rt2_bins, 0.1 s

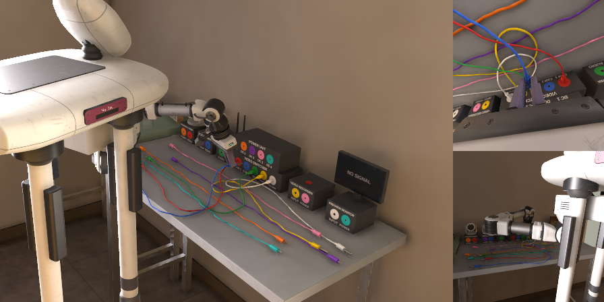R 699 -141 942, 31 -19 -93, 50 87 0, 12. Base. Camera -817 -965 1729, 80 45 -40, 51 -86 6

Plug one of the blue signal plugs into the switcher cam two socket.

0 138 133 118 129 129 138 255 128 128 128
